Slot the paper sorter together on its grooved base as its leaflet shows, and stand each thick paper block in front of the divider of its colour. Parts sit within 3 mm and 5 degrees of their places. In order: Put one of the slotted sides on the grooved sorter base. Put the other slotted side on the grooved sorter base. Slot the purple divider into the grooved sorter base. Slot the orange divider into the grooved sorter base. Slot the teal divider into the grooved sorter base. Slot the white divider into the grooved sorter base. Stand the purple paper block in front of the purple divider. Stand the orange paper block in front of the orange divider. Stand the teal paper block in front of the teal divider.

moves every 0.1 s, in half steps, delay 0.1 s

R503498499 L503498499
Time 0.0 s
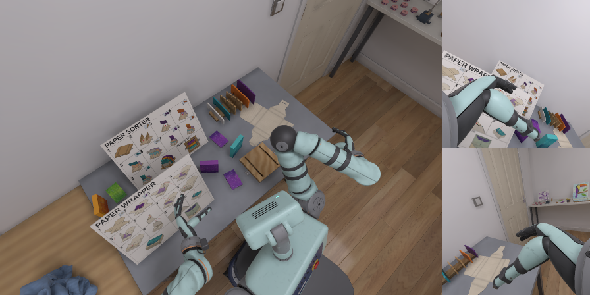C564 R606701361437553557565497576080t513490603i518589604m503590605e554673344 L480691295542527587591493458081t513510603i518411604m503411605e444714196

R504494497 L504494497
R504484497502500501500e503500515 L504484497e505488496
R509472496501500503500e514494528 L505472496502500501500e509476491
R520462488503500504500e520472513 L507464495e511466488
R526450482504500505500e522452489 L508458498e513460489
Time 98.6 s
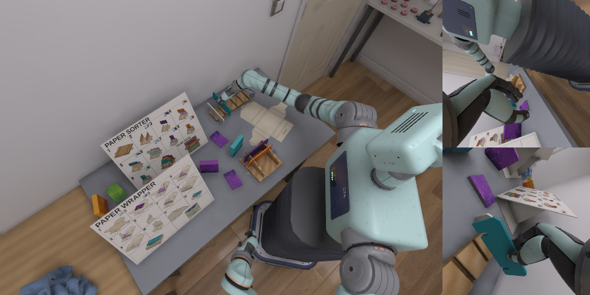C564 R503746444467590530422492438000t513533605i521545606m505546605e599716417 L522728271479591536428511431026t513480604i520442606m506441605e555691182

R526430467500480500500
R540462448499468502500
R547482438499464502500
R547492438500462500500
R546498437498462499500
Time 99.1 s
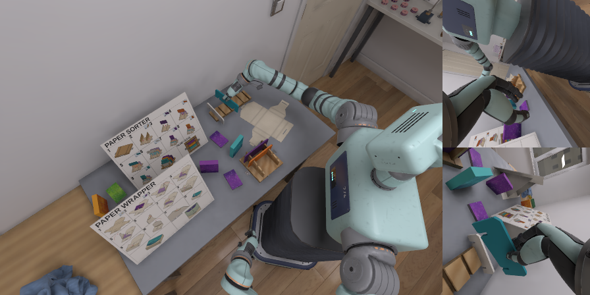C564 R511733432460589522439492421000t513533605i521545606m505546605e608713420 L522728271479591536428511431026t513480604i520442606m506441605e555691182

R546500437498462499500
R546498437498462499500
R546498437497462500500
R546498437497462500500e518504499
R545498438498462499500e514504498
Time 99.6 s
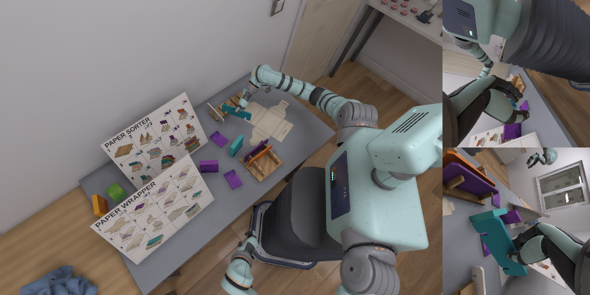C564 R523733414456589506470492405000t513533605i521545606m505546605e615714421 L522728271479591536428511431026t513480604i520442606m506441605e555691182

R545498438498462499500
R546498437498462499500
R546498437497460500500
R546496437499460502500
R545498438500462500500
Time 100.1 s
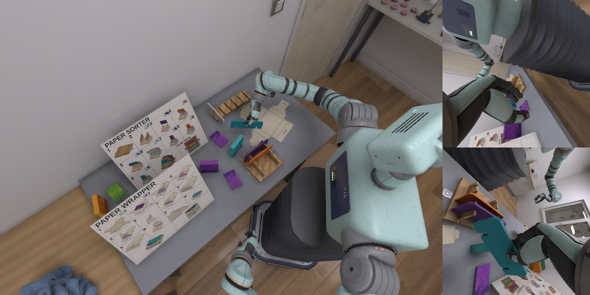C564 R534732396456589490505492400000t513533605i521545606m505546605e619713421 L522728271479591536428511431026t513480604i520442606m506441605e555691182

R545498438498462499500
R546498437498462499500
R545498438498462499500
R543496437498462499500e488502499
R543500437498464499500
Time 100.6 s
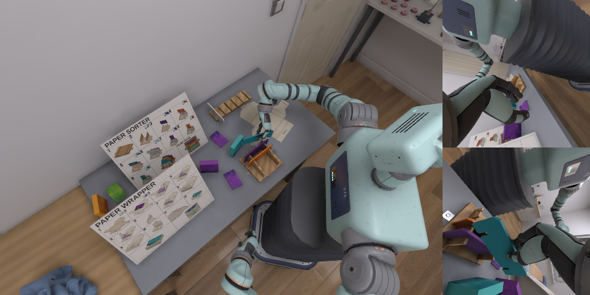C564 R546732378463590476539492408000t513533605i521545606m505546605e618712422 L522728271479591536428511431026t513480604i520442606m506441605e555691182

R542514439498464499500
R539528446497468500500
R526536467499480502500
R512540484500490500500
R505532496
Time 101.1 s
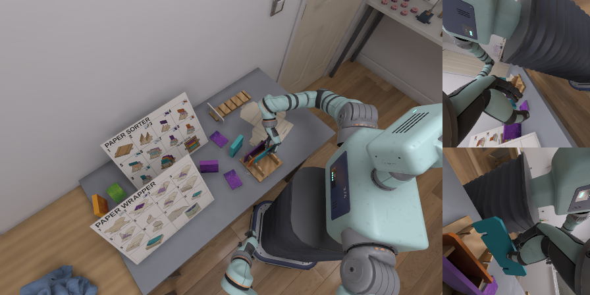C564 R554739365470590467562492422000t513533605i521545606m505546605e617716418 L522728271479591536428511431026t513480604i520442606m506441605e555691182

R503520500
R502512501
R502506501
R501502498
hold
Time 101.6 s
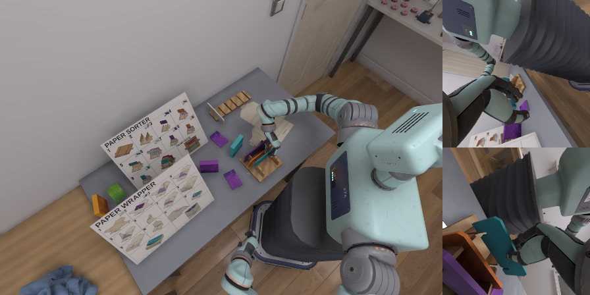C564 R554744365471590467562491422000t513533605i521545606m505546605e618718417 L522728271479591536428511431026t513480604i520442606m506441605e555691182

hold
hold
R503498500501500498500
R503502500502502497500
R503504500502502497500
R503506500
